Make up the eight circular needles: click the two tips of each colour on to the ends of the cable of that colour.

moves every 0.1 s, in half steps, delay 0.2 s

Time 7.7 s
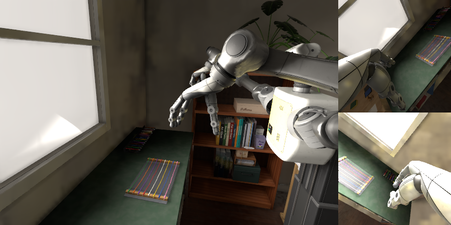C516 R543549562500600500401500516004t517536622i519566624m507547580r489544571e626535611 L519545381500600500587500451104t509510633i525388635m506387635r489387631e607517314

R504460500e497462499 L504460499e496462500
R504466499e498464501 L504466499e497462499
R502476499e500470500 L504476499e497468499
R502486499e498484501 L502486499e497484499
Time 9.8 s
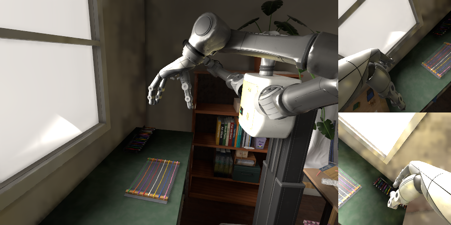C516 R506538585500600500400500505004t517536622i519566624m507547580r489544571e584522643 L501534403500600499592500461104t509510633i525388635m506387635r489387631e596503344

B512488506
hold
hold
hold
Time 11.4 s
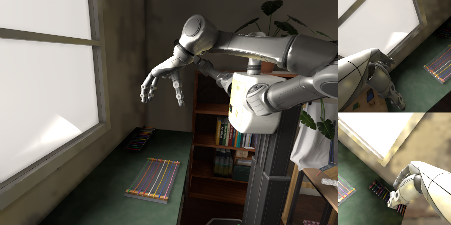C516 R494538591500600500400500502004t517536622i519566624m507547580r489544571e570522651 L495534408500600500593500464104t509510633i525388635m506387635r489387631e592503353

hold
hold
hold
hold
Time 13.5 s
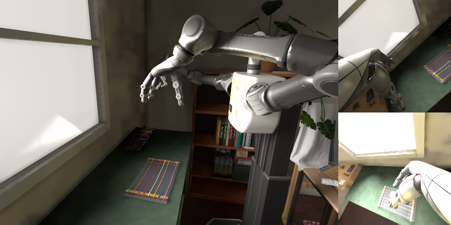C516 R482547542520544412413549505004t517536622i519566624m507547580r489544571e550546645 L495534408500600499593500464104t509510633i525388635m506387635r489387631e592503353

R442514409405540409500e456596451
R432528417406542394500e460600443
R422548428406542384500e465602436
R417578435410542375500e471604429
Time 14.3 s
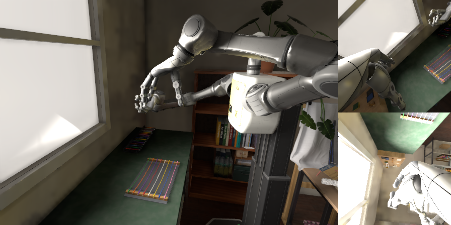C516 R450565510435453440517567428004t517536622i519566624m507547580r489544571e536581623 L495534408500600499593500464104t509510633i525388635m506387635r489387631e592503353

R472646467442548400500e486542438
R487646468443550406500e486536438
R499636467441552413500e486532438
R509624467440554417500e485528436
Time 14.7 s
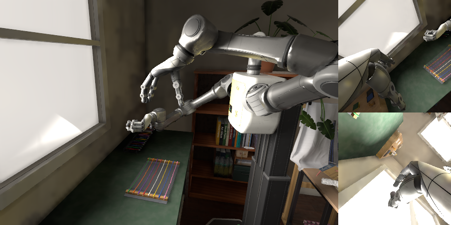C516 R439599503402503482518509402004t517536622i519566624m507547580r489544571e534595608 L495534408500600500593500464104t509510633i525388635m506387635r489387631e592503353

R517614467439554424500e487526435
R527606465443556431500e491524434
R533596466447558438500e491522434
R540588468451558446500e494520438
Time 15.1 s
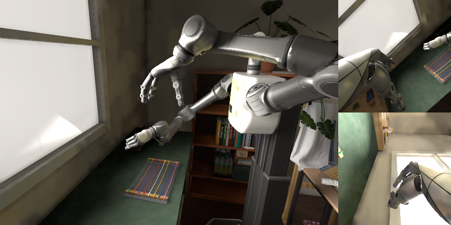C516 R441628497418557505472467410004t517536622i519566624m507547580r489544571e532602595 L495534408500600500593500464104t509510633i525388635m506387635r489387631e592503353

R542580470454556453500e496518439
R543568474460556460500e497514441
R542558476464554467500e498512445
R537544473465552471500e498508445
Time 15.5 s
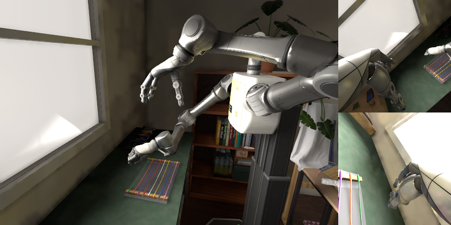C516 R450648489449586507425460447004t517536622i519566624m507547580r489544571e531607581 L495534408500600500593500464104t509510633i525388635m506387635r489387631e592503353

R524528470462548468500e496504446
R510510463459544466500e492500448
R499496461460538468500e491496453
R497490462463530472500e491494461
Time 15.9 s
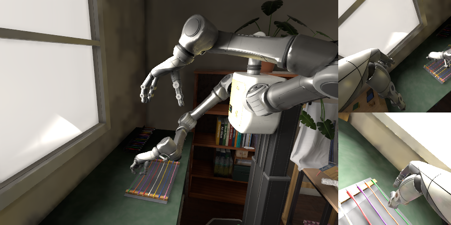C516 R458658482473596495404472490004t517536622i519566624m507547580r489544571e531609570 L495534408500600500593500464104t509510633i525388635m506387635r489387631e592503353

R499488469470524476500e493494469
R500490475477518481500e494496475
R500492484483512488500e496496482
R502494491490506492500
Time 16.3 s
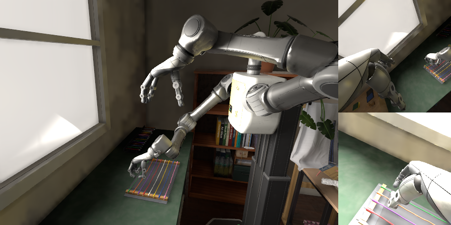C516 R458656473491596472402496518004t517536622i519566624m507547580r489544571e529608561 L495534408500600500593500464104t509510633i525388635m506387635r489387631e592503353

R503494497
R502496500
hold
hold
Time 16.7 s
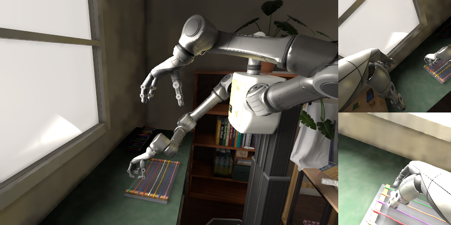C516 R458656471493595468402500521004t517536622i519566624m507547580r489544571e529608560 L495534408500600500593500464104t509510633i525388635m506387635r489387631e592503353

hold
hold
R501498504
R501498506
R501498504
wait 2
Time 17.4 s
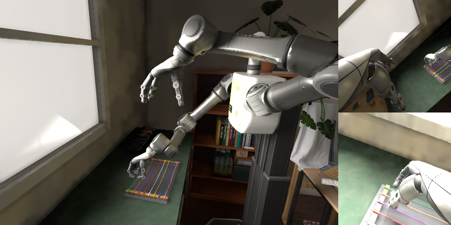C516 R458656471493595468402500521004t517536622i519566624m507547580r489544571e529608560 L495534408500600500593500464104t509510633i525388635m506387635r489387631e592503353

hold
L503500503
R502496501e496504499 L503506503e493514497
Re494512499 L503516503e493524497
Re492518500 L502522501e494530499
R500498502e492518500 L502524501e494530499
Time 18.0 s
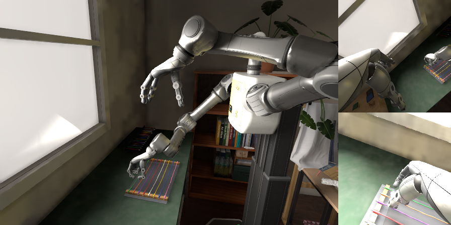C516 R458656471493595468402500521004t517536622i519566624m507547580r489544571e529608560 L495535408500600500593500464104t509510633i525388635m506387635r489387631e592504353

Re494514499 L502518501e494524499
R502498501 L505506503e494514499
L505500503
hold
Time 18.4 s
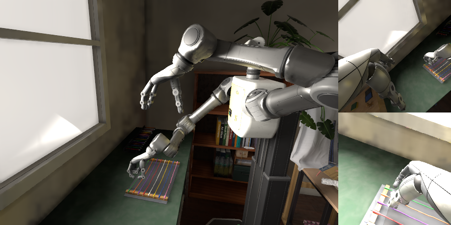C516 R457656471493595468402500521004t517536622i519566624m507547580r489544571e528612561 L495540408500600500593500464104t509510633i525388635m506387635r489387631e592509353

hold
R497524497
R491548490502502500500
R491558486
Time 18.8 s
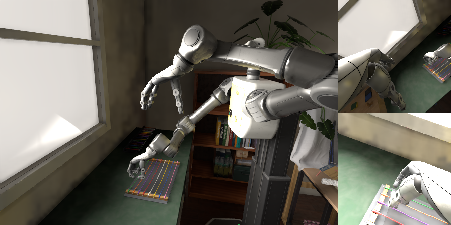C516 R457656471493595468402500521004t517536622i519566624m507547580r489544571e528613561 L495540408500600500593500464104t509510633i525388635m506387635r489387631e592509353

R491554488e505502468
R495542487502500500500e501498471
R497526488e501498471
R501518494e502500481
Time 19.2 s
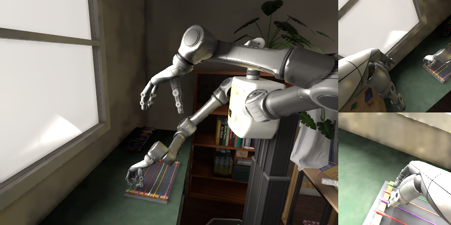C516 R455668468494595470402500522004t517536622i519566624m507547580r489544571e529614555 L495540408500600500593500464104t509510633i525388635m506387635r489387631e592509353

R502514500
R502508501
Rt500502500i500498500
Rt501507498i501493497m500500497r500500497 L500500502
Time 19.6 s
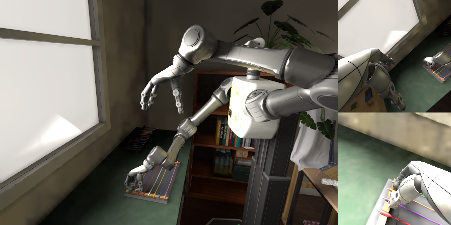C516 R454672466494595470402500522004t517536622i519565623m507547580r489544571e530614551 L495540408500600500593500464104t509510633i525388635m506387635r489387631e592509353

Rt501513496i502488495
Rt501511497m500500496r500500497
R503500503t499495503i499506504m500500502r500500502
Rt499496503i499504503
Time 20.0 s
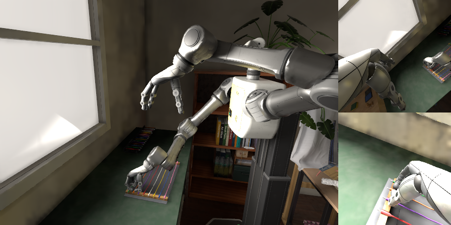C516 R454673466494595470402500521000t518541620i520559620m507547578r489544569e530614551 L495540408500600500593500464104t509510633i525388635m506387635r489387631e592510353

Rt499499501i499500501m500500502r500500501
Rt500505499i501494498m500500497r500500497
Rt500507498i501493497
R502500501t500507498m500500497r500500497
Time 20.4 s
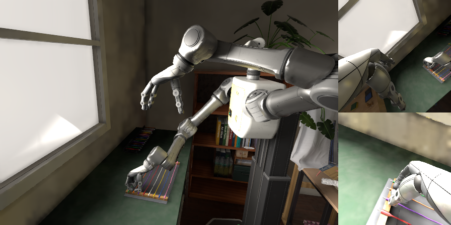C516 R455672466494595470402500521000t518541621i519560622m507547579r489544571e530614551 L495540408500600500593500464104t509510633i525388635m506387635r489387631e592510353

R500492502t500507498i501494497m500500497r500500497
R499484502t500507498m500500497r500500497
R495488503t500505498i501494498m500500497r500501497
R491496506t500503499i500497499
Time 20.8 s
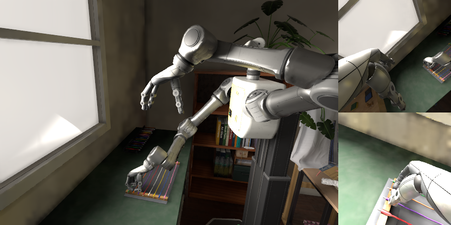C516 R455672466494595470402500522000t518542621i520559622m507547575r489544566e530614551 L495540408500600500593500464104t509510633i525388635m506387635r489387631e592510353

R495504505t500501500i500499500m500500501r500500501
R500510502t500499500i500501500
hold
R502502501t500498500i500502500
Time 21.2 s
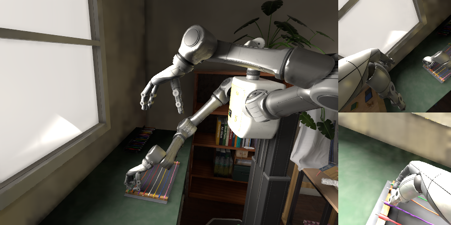C516 R453671467494595470402501522000t518542621i519559622m507547572r489544564e529613551 L495540408500600500593500464104t509510633i525388635m506387635r489387631e592509353

Rt500499501i499503501m500500507r500500506
Rt500502502i499503502
hold
Rt500499500i500500501
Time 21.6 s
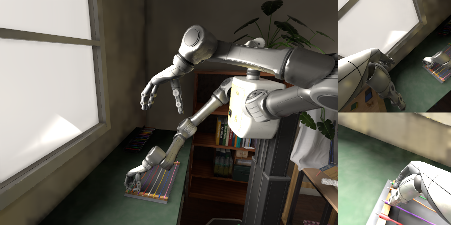C516 R453672467494595470402500522000t518541621i520560622m507546575r489544567e529614551 L495540408500600500593500464104t509510633i525388635m506387635r489387631e592509353

Rt500501499i501497499m500501498r500500498
Rm500500497r500500497
Rt500504499i500496499m500500496r500500497
R502494501t500504499m500500497r500500497
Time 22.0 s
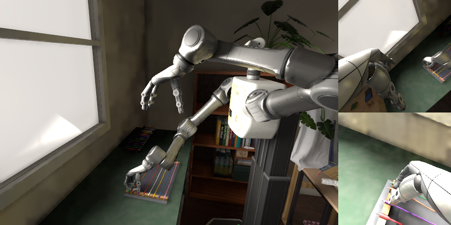C516 R453672467494595470402500522000t518542622i520560623m507547580r489544571e529614551 L495540408500600500593500464104t509510633i525388635m506387635r489387631e592510353

R500486502t500504499m500500497
R500474502t500504499r500501498
R503470503t500505499i500496499m500500497r500501498
R505478503t500503499i500498499m500500497r500501497
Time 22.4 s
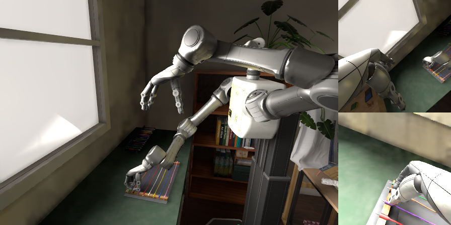C516 R453671467494595470402501522000t518543622i519559623m507547575r489544567e529614551 L495540408500600500593500464104t509510633i525388635m506387635r489387631e592510353

R502490501t500503499i500497499
Rt500504499m500501498
Rt500504499i501496499
R501496504
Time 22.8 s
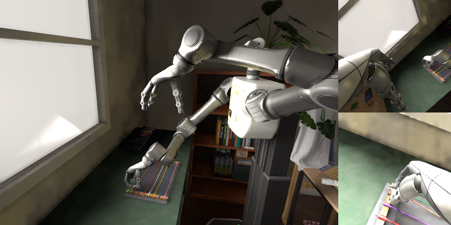C516 R453667467494595470402500522000t518543622i519559623m507547572r489545564e528613552 L495540408500600500593500464104t509510633i525388635m506387635r489387631e592509353

R496482519
R492466537e485488534
R484450557e482482554
R480438574499500502500e482480566
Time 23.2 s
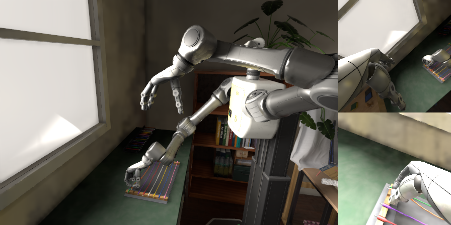C516 R452666468494595471402500522000t518543623i520558624m507548571r489545563e528613554 L495540408500600500593500464104t509510633i525388635m506387635r489387631e592509353

R475432588499500504500t500506498i500495498m500500499r500501499e485478579
R475430596499500504500t501507497i501494497m500500498r500501498e488476583
R474432600497500505500t500508497i501493497e495476585
R477436604497500505500t501509496i502492496m500501498e499472586
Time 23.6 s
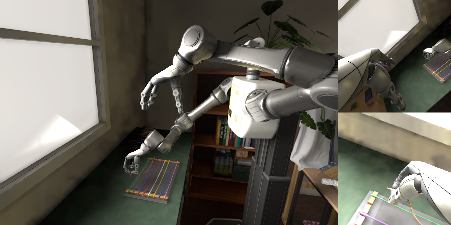C516 R448653483492595470402499522000t518543623i520558624m507548570r489545563e525609569 L495540408500600500593500464104t509510633i525388635m506387635r489387631e592509353

R478442608499500504500t501510496i502491495r500501499e503470585
R478448610501500506500t501510496e509470584
R483456613t501508496e515470585
R486462616500500502500t500505497i500495497e521468583
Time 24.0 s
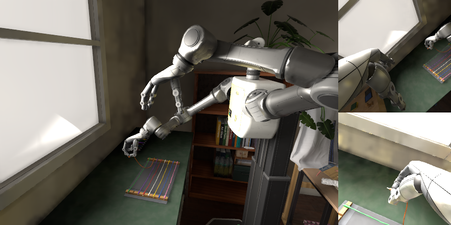C516 R442639506488594468403495522000t518543623i520558624m507549568r489546561e525603589 L495540408500600500593500464104t509510633i525388635m506387635r489387631e592509353

R491468619501500504500t500504498m500499501r500499500e528468584
R495478622i500496498r500499501e535468582
R502490623m500499502e541470579
R508498623502500500500t500506498
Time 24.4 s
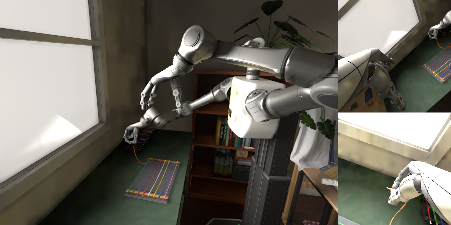C516 R438631531485594469403492522000t518543622i520558623m507549568r489547561e530596608 L495540408500600500593500464104t509510633i525388635m506387635r489387631e592509353

R514508622t500505498
R517514619502500500500r500500501
R521522618501500498500t501506498i501495498e553472560
R525528617501504496500t501507497i501494497m500501499r500500499e551472554
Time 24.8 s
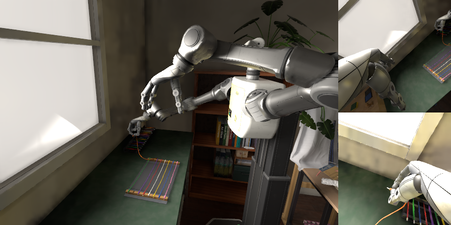C516 R440631561485594470403492522000t518543622i520558623m507548570r489546562e544589628 L495540408500600500593500464104t509510633i525388635m506387635r489387631e593509354

R527534617501518496500t501508497i501493497e552490539
R528536615499534496500t501507497i501494497m500501498e551508525
R528534613500544498500t500506498i500495498e547516516
R526532613501548498500t501507497i501494497e540516511
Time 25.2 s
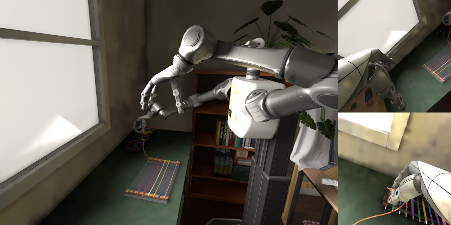C516 R444637584486595472404494527000t518543623i520558624m507548569r489546561e553586637 L495540408500600500593500464104t509510633i525388635m506387635r489387631e592509353

R527524615501550498500t501508497i501493496e535514510
R529518616500550498500t501509496i502492495e533510509
R536516613500550498500t501510496i501491495r500501499e531506509
R542516611501550498500t501510496e531506509
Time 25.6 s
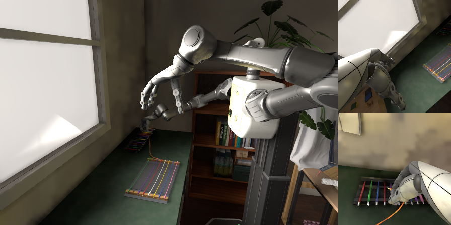C516 R450644612478595478422496562000t518543623i520558624m507549568r489546561e565589641 L495540408500600500593500464104t509510633i525388635m506387635r489387631e592509353

R548520610501550498500t501510496e528508506
R550522610501550496500t501510495e524506505
R549524608499550496500t501510495e517508502
R547528606499550496500e512510499
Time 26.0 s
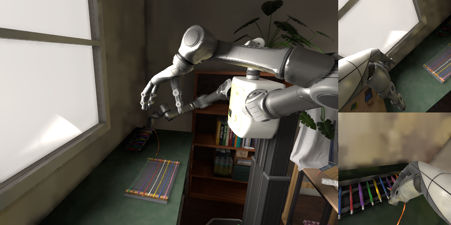C516 R458648634473595485445498584000t518543623i519558623m507549568r489547560e571589643 L495540408500600500593500464104t509510633i525388635m506387635r489387631e592509353

R547530606501552496500e505512495
R547532606501552496500e498514490
R545538605499550496500e489518486
R538542604500548498500e477522481
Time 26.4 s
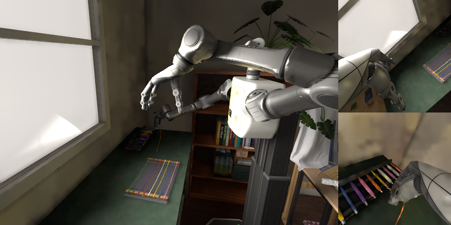C516 R468654658472596494480500598000t518543622i519558623m507549568r489547560e575590644 L495540408500600500593500464104t509510633i525388635m506387635r489387631e592510353

R532548603501542498500t501510496e466524475
R522554595501532498500e454524470
R504546573502518500500e448520469
R492534547e451514472
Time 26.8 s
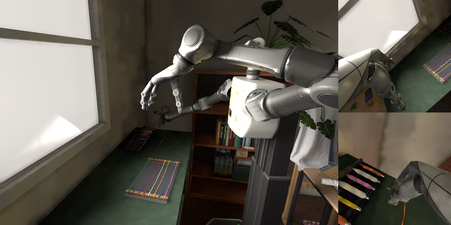C516 R477663682474597503514501599000t518543623i519558623m507549568r489547560e572594641 L495540408500600499593500464104t509510633i525388635m506387635r489387631e592509353

R488518521502502500500t501510496
R491506506t501510496
R493500497t501509496i502492496
Rt500506497i501495497
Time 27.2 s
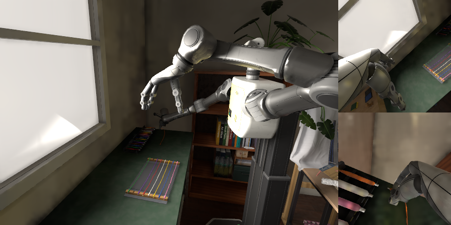C516 R476672695475597505522501597000t518543623i519558623m507549568r489547560e562597635 L495540409500600499593500464104t509510633i525388635m506387635r489387631e592509353

R500498498t500505498i501496498m500500501r500499501
Rt500505498r500499502
R500498498t500505498m500499502
R489496498500498500500t500505498
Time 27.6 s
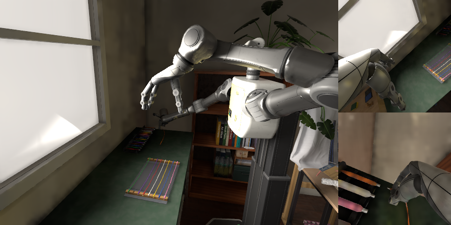C516 R475672695475597505523501597000t518543623i520558623m507549568r489547560e562597635 L495540408500600499593500464104t509510633i525388635m506387635r489387631e592509353

R481496498500494500500
R483496498
R489498498
R496496499
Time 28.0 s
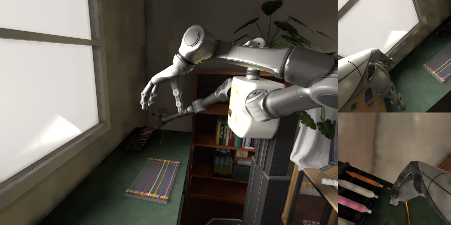C516 R473672694475597505520501598000t518543623i520558623m507548570r489546562e559597633 L495540408500600499593500464104t509510633i525388635m506387635r489387631e592509353

hold
hold
hold
hold
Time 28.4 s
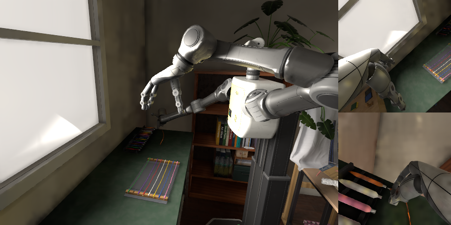C516 R471672694475597504520501598000t518543623i520558623m507548570r489546562e557597632 L495540408500600499593500464104t509510633i525388635m506387635r489387631e592509353

hold
R501498498
R501498496
hold
hold
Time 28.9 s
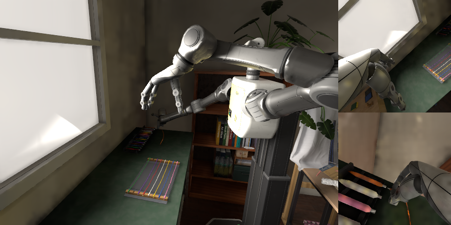C516 R471672694475597505520501598000t518543623i520558623m507548570r489546562e557597632 L495540408500600499593500464104t509510633i525388635m506387635r489387631e592509353

hold
R502496501
R503496503
hold
R500498500
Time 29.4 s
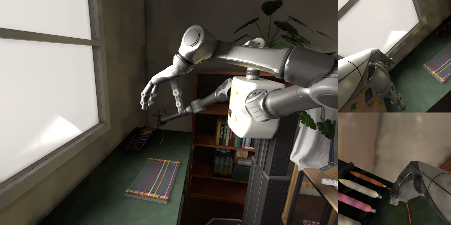C516 R471672694475597505520501598000t518543623i520558623m507548570r489546562e557597632 L495540408500600499593500464104t509510633i525388635m506387635r489387631e592509353

R496498499
R494496499
hold
Rt500505498
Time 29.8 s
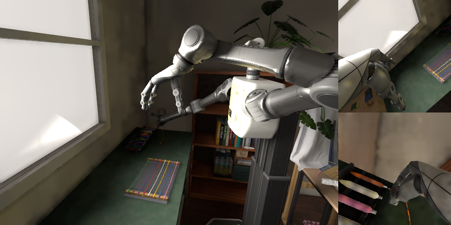C516 R470672695475597504520501598000t518543623i520558623m507548570r489546562e556597632 L495540408500600499593500464104t509510633i525388635m506387635r489387631e592509353

Rt500506497i501494497
Rt500507497i501493497m500501499r500500499
R500498498t500509497i501492496
R501498498t501510496i502491495
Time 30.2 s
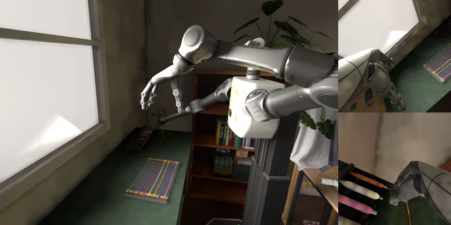C516 R470672695475597505520501598000t518543623i520558623m507548570r489546562e556597631 L495540408500600499593500464104t509510633i525388635m506387635r489387631e592509353

R505498497t501511496m500500499
R510498498t500509496i501492496r500501499
R510498500t500505497i500495497
Rt500504498i500496498r500500501
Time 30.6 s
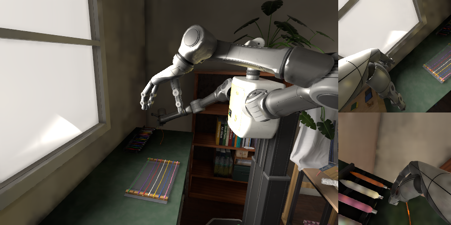C516 R470672694475597505520501598000t518543623i521558624m507549568r489546561e556597632 L495540408500600500593500464104t509510633i525388635m506387635r489387631e592509353

Rt500505498m500500501
Rt500505498m499499502
Rt500505498r500499501
hold
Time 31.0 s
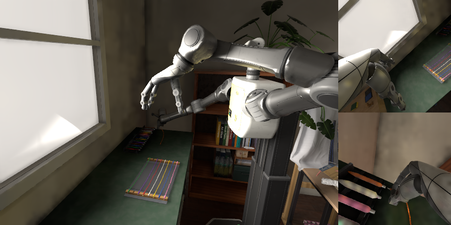C516 R471672695475597505520501598000t518543623i520558623m507549568r489546561e557597632 L495540408500600499593500464104t509510633i525388635m506387635r489387631e592509353

R500496498
R498496499
R496498499
R494498499
hold
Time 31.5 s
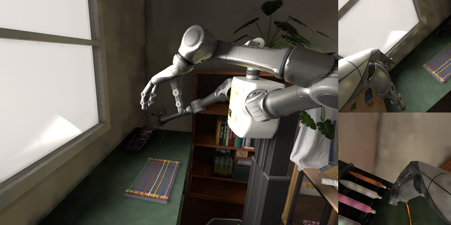C516 R471672695475597505520501598000t518543623i520558623m507548570r489545562e556597632 L495540408500600499593500464104t509510633i525388635m506387635r489387631e592509353

Rt500506498i501495498
Rt500507497i501494497
Rt500508497i501493497m500501499r500501499
Rt500509496i501492496
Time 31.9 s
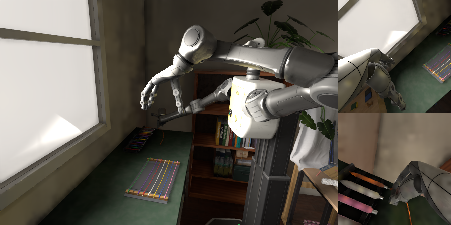C516 R470672695475597505520501598000t518543623i520558624m507548570r489545562e556597631 L495540408500600499593500464104t509510633i525388635m506387635r489387631e592509353

R504498499t501510496i502491495m500501498
R506498499t501511496r500500499
R508498498t500509496i501492495
R510496498t500506497i500495497
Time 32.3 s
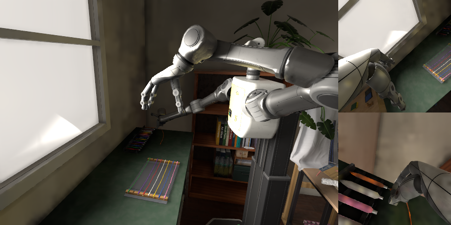C516 R470672695475597505520501598000t518543623i520558624m507549569r489546561e556597631 L495540408500600499593500464104t509510633i525388635m506387635r489387631e592509353

Rt500505498i500496498m500500501
Rt500505498r500500501
Rt500505498m500499502
Rt500505498r500500502
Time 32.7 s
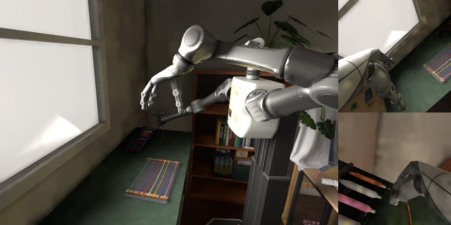C516 R471671694475597505520501598000t518543623i519558623m507549568r489546560e558597632 L495540408500600499593500464104t509510633i525388635m506387635r489387631e592509353

hold
hold
R500498500
R496496501
R494496499
